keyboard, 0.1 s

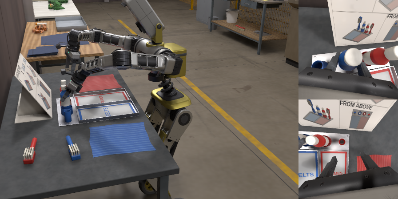R -472 636 1888, -26 96 5, -51 -19 84, 72. L -466 728 1680, -61 79 4, 5 -1 100, 49. Base. Camera 1680, 0 40 91, 100 0 0

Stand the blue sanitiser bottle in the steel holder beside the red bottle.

L> f1 x10
